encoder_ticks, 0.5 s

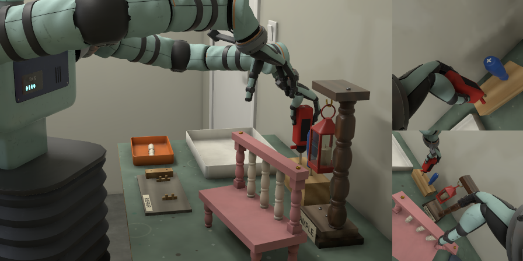R joints 105 20 -81 67 104 -63 45, 539 136 1167, 3 -2 -100, 70 71 1, 81, tips 13 -10 103, 18 89 104, 4 89 106. L joints 41 64 -29 79 67 -84 71, 568 485 1018, -2 4 -100, -87 -50 0, 36, tips 11 -12 105, 18 -61 105, 4 -61 105. Torso joints 342. Base. Camera 753 -907 1415, -32 90 -30, 94 34 0
3244,2274,1125,2806,3236,1326,2556,81,13,-10,103,18,89,104,4,89,106,2513,2771,1715,2948,2806,1095,2858,36,11,-12,105,18,-61,105,4,-61,105,342,0,0,2048

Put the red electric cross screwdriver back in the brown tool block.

3244,2274,1125,2806,3236,1326,2556,81,13,-11,103,17,89,104,4,89,106,2504,2762,1711,2941,2788,1115,2854,40,11,-9,105,18,-63,105,4,-63,105,342,0,0,2048
